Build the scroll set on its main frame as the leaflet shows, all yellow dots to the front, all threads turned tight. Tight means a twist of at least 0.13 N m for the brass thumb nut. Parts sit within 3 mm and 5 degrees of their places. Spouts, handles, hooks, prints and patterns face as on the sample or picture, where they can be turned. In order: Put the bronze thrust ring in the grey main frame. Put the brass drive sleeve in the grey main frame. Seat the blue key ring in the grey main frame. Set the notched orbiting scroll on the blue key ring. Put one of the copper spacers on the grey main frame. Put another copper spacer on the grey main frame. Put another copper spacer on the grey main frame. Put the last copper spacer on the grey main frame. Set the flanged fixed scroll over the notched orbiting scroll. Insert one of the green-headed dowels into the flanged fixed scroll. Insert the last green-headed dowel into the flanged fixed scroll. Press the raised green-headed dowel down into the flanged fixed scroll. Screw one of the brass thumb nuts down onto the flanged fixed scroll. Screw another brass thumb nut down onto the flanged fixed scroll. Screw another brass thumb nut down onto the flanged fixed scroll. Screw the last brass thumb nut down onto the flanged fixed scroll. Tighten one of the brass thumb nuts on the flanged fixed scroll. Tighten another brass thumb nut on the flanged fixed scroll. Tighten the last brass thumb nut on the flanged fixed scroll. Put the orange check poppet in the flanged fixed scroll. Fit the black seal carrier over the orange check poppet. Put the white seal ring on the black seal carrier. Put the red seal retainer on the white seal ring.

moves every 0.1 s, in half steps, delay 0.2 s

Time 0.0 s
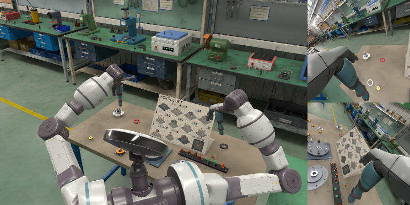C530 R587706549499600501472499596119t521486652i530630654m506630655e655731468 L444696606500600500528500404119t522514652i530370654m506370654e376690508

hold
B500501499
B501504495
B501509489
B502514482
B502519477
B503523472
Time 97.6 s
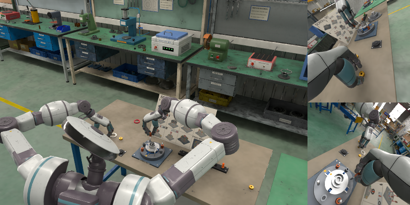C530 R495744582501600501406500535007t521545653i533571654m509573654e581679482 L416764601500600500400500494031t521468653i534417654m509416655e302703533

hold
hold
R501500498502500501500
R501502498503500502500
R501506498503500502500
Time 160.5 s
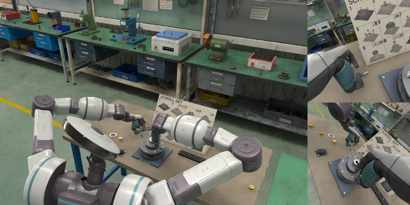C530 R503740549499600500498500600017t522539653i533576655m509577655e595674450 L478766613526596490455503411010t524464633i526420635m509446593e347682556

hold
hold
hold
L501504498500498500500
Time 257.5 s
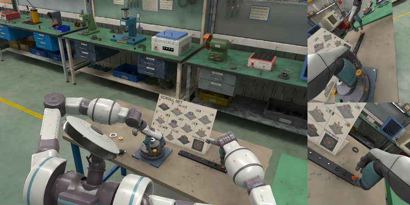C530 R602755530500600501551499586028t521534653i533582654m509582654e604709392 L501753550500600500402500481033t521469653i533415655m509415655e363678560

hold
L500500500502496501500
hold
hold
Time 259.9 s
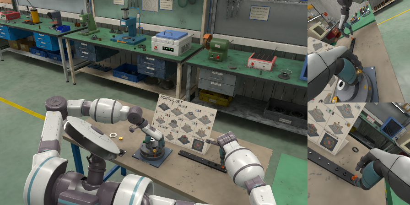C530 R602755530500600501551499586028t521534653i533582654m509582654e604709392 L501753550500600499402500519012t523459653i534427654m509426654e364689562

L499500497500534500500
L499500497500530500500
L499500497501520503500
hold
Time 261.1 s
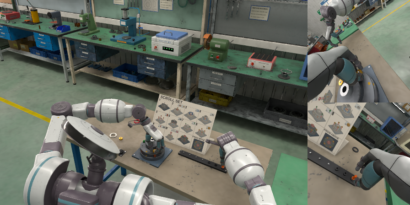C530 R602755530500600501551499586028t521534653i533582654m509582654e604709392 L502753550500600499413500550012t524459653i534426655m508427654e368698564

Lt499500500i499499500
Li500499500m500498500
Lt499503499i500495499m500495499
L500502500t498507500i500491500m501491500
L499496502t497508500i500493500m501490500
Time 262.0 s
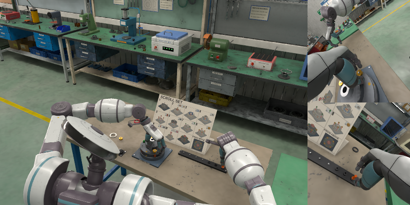C530 R602755530500600501551499586028t521534653i533582654m509582654e604709392 L501751550500600499413500550032t523469653i534417655m509415654e368697564

L469458509500484500500t499499500
L452478513500476500500t500499500
L438494516500470500500e425478480
L429506520499464502500e412478474
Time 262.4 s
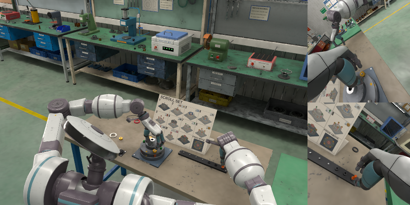C530 R602755530500600501551499586028t521534653i533582654m509582654e604708392 L499743551500600499411500545032t521468653i534417655m509416654e364692563

L426508521500462500500e408480470
L427510519500462500500e412482467
L427510519500462500500
L427510519500464500500
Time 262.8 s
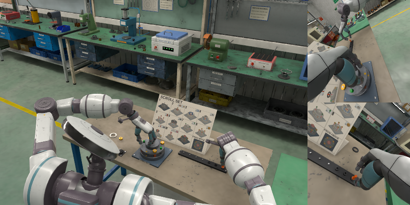C530 R602755530500600501551499586028t521534653i533582654m509582654e604709392 L485743554500600499403500522031t521468653i534417655m509416654e348688558

L427510519499464502500
L430510523501464503500e431490463
L434512528502462501500e434494462
L443514535502462501500e443498467
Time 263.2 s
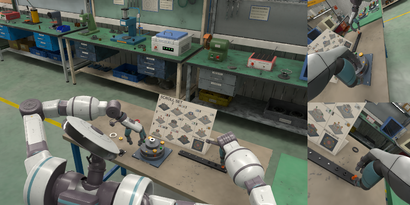C530 R602755530500600501551499586028t521534653i533582654m509582654e604709392 L469745559500600498400500493031t521468653i534417655m509416654e328686549

L453520546500462500500e461504476
L464522558499464502500
L471526567501464503500
L473526570502462501500
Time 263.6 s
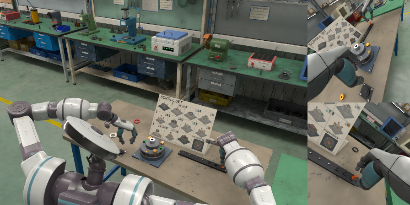C530 R602755530500600501551499586028t521534653i533582654m509582654e604709392 L458748565500600499405500470031t521468653i534417655m509416654e320686544

L474526569502462501500
L474528569502462501500e502502501
L476528570502464501500e505500503
L475526571502464501500
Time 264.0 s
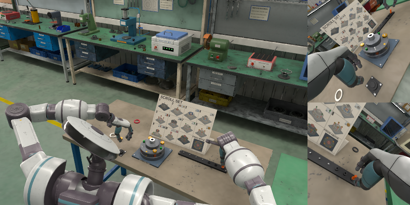C530 R602755530500600501551499586028t521534653i533582654m509582654e604709392 L452753579500600498416499446031t521468653i534417655m509416654e317688543

L475528571502462501500
L476528565503464499500
L481528554502470501500
L486526538502480501500
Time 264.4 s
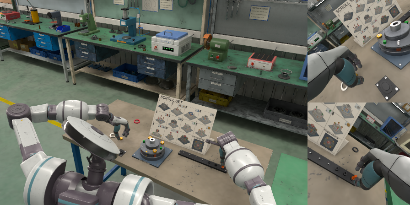C530 R602755530500600501551499586028t521534653i533582654m509582654e604709392 L447759593500600498433499426031t521468653i534417655m509416654e318689543

L494520522502488501500e510500506
L498514511
hold
hold
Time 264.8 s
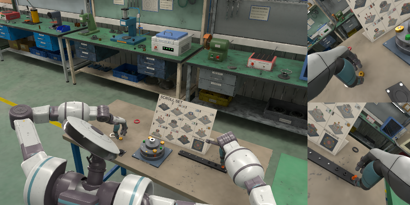C530 R602755530500600501551499586028t521534653i533582654m509582654e604709392 L444764601500600499446499416031t521468653i534417655m509416654e320691545

hold
L498504499
L497510501
L499518502
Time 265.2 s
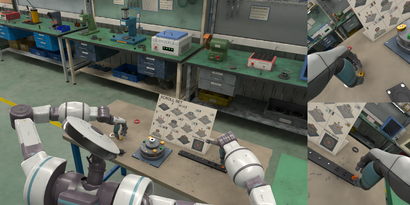C530 R602755530500600501551499586028t521534653i533582654m509582654e604709392 L444765602500600499446499416031t521468653i534417655m509416654e320691545

L499524502502500501500
L500522500
L500514500
L500506500
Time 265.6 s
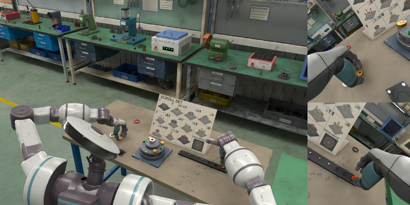C530 R602755530500600501551499586028t521534653i533582654m509582654e604709392 L443769602499600500446500416031t521468653i534417655m509416654e320693546

hold
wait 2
Lt501496500i500504500m500503500
Lt501495500i500505500m500505500
Lt500495500i500506500m500505500
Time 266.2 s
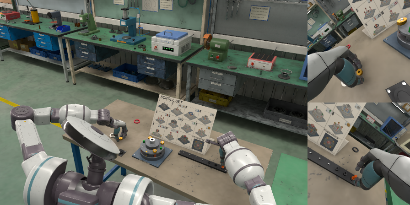C530 R602755530500600501551499586028t521534653i533582654m509582654e604709392 L443770602499600500446500416031t521468653i534417655m509416654e320693546

Lt500496500i500506500m500505500
Lt500496500i500506500m500505500
Lt500501500i500501500m500505500
Lt500501500m500505500
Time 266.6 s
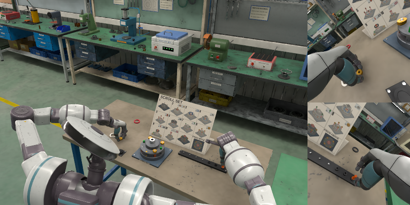C530 R602755530500600501551499586028t521534653i533582654m509582654e604709392 L443770602499600500446500416020t521462653i534423655m509422654e320693546

Lt500496499i499503499m500500499
Lt501491498i499506499m500501499
Li499505499m500499499
L500498500m500501499
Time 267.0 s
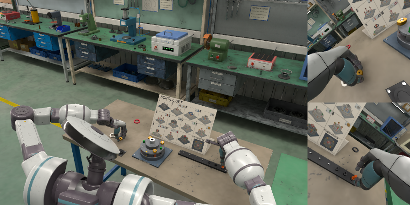C530 R602755530500600501551499586028t521534653i533582654m509582654e604709392 L443770602499600500446500416018t521463653i534424655m509426654e320693546

L500492500t501492498i499505498m500502499
L505484496500498500500i499506498
L511474490500492500500
L521468478500484500500
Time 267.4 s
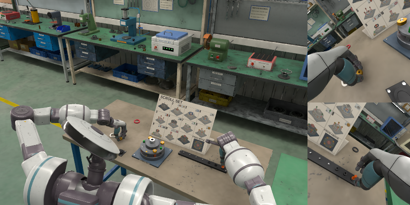C530 R602755530500600501551499586028t521534653i533582654m509582654e604709392 L443769602499600500446500416016t521461653i534424655m509425654e320693546

L533464466500474500500e536470515
L542462455500466500500t502492498e549464520
L548460452500462500500t502491498i499507498m500503499e563458524
L549462450500462500500t502490498
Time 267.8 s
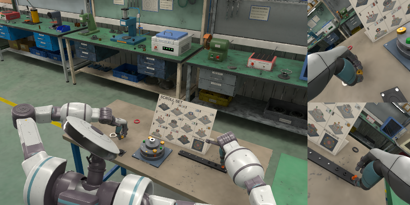C530 R602755530500600501551499586028t521534653i533582654m509582654e604709392 L448762597500600500458500409016t521461653i534424655m509426654e326688548

L550460449499462502500
L549462448499460502500
L549466448501460503500e590454522
L549472450501462503500e596456519
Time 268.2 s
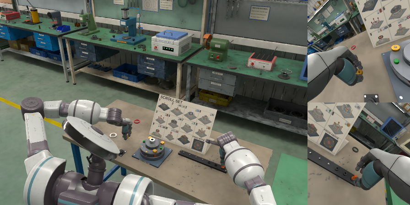C530 R602755530500600501551499586028t521534653i533582654m509582654e604709392 L458754587500600500484500401016t521461653i534424655m509426654e340681553

L549476450499462502500e596462516
L550480449499460502500e598470516
L549484448499460502500e603472512
L550484449499460502500e605476508
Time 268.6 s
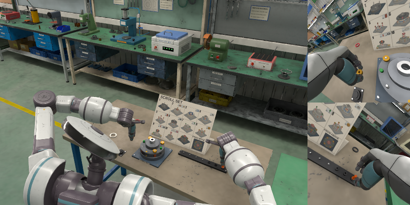C530 R602755530500600501551499586028t521534653i533582654m509582654e604709392 L466749578500600500508500400016t521461653i534424655m509426654e354674556

L549484450499462502500e601478503
L545490453499464502500
L539494459499468502500
L528502470499478502500e560492497
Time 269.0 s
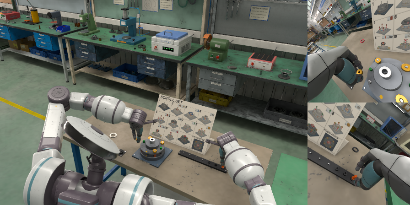C530 R602755530500600501551499586028t521534653i533582654m509582654e604709392 L477745567500600500538500408016t521461653i534424655m509426654e378669558

L515508483499488502500e537482492
L507508493500494500500e518486494
Le507492497
hold
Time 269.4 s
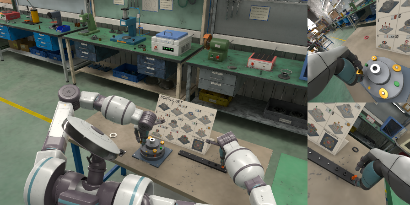C530 R602755530500600501551499586028t521534653i533582654m509582654e604709392 L482746562499600500551500414016t521461653i534424655m509426654e387667558

hold
hold
L499502502
hold
L497504501501500498500
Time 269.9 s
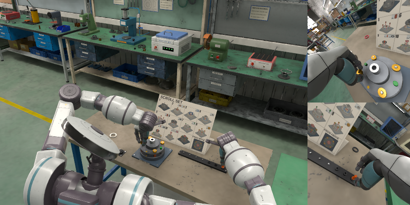C530 R602755530500600501551499586028t521534653i533582654m509582654e604709392 L483746562499600500551500414016t521461653i534424655m509426654e387666557

L497506501502500497500
L497510501502500497500
L499512502i499508498m500502500
L500514500
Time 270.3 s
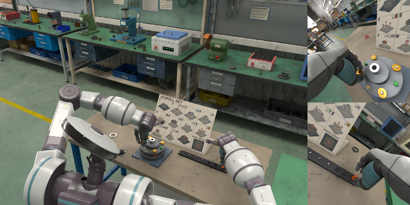C530 R602755530500600501551499586028t521534653i533582654m509582654e604709392 L482747562501600501551500414016t521461653i534424655m509426654e387667558

L500516500
L500518500
L500518500
L500514500
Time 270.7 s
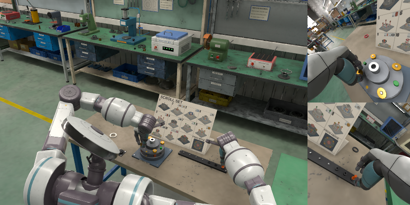C530 R602755530500600501551499586028t521534653i533582654m509582654e604709392 L482750562501600501552500414016t521461653i534425655m509426655e387669558

L500510500
hold
L500508500500500500500
hold
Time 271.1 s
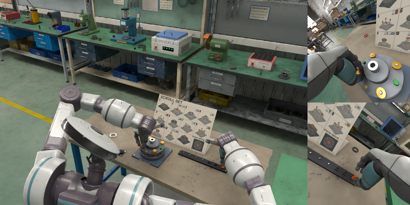C530 R602755530500600501551499586028t521534653i533582654m509582654e604709392 L482752562502600502552501414015t521461653i534425655m509426654e387670559

L500506500
hold
Lt501495499i499504499m500501500
L500502500t500500499i500501500m500501500
Lt500501500i500499500m500499500
hold
L499500506499500502500t500501500i500499500m500498500
L495494516498500503500i500499500m500498500e495492497
L487492518496500502500t501504500i500495500m500494500e486490496
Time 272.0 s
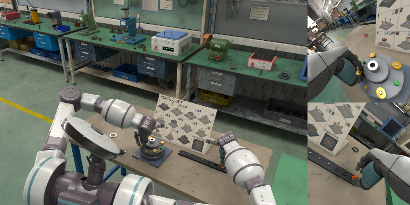C530 R602755530500600501551499586028t521534653i533582654m509582654e604709392 L482753562501600501551501414018t520463653i535423655m509425654e387670559

L472494511t501506500i499491500m500492500
L462496512t502503499i499493499m500493500
L461500521
L477500533t501497499
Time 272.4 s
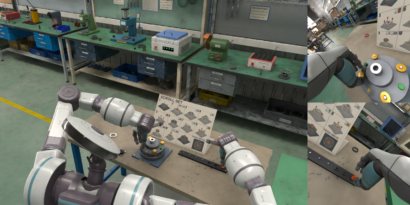C530 R602755530500600501551499586028t521534653i533582654m509582654e604709392 L479752564500600499551500414035t521473654i534417655m509418654e384669558

L497502540t502494499
L516502538t504493499
L534502528t507494499
L541492513t509498500e542492497
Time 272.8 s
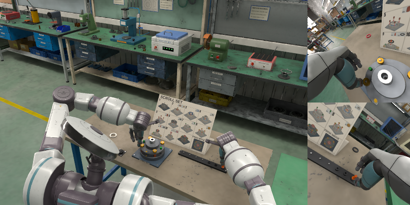C530 R602754530500600501551499586028t521534653i533582654m509582654e604709392 L475751571500600499551499414034t515470652i534415654m509416655e378671559

L531478503502498501500t507503501
L520472482
L514482455t499502501
L508504449t497501501
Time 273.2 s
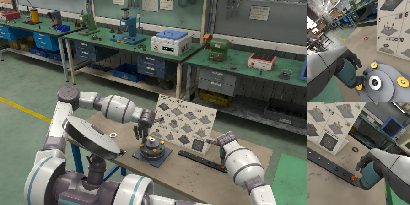C530 R602755530500600501551499586028t521534653i533582654m509582654e604709392 L482748572499600500552500414032t525468652i534415654m509416655e385668558

L498524466t497501501
L482530487
L467518496e471502501
L461506506t499498500
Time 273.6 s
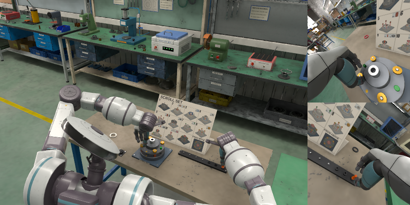C530 R602755530500600501551499586028t521534653i533582654m509582654e604709392 L481751564500600500552500414035t522471653i534415654m509416655e386670559

L463500522t499495499
L476500535t500493499
L495502542t502492499
L516502538
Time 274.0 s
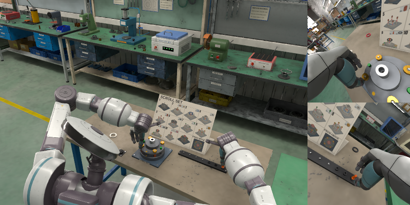C530 R602755530500600501551499586028t521534653i533582654m509582654e604709392 L475751566500600500552500414037t519473654i534415654m509416655e381669559

L534502525t504496500
L537492513t505500500e534492498
L528476503
L519470484t502504501
